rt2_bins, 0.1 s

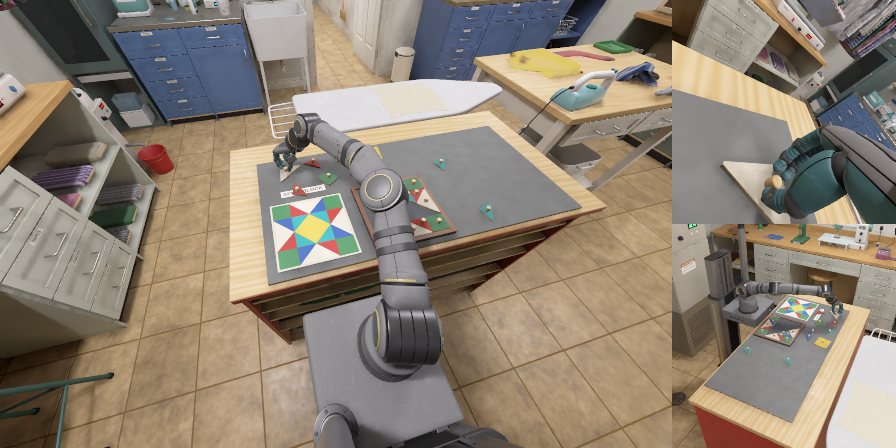R 667 158 33, 2 2 -100, 70 71 3, 19, tips 13 24 104, 18 55 105, 3 55 105. Base. Head -14 54. Camera 11 141 574, 56 -14 -81, -25 -97 0

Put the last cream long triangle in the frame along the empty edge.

0 128 128 128 128 128 128 215 128 130 128 128 126 128 128 125 128 128 128 128 128 128
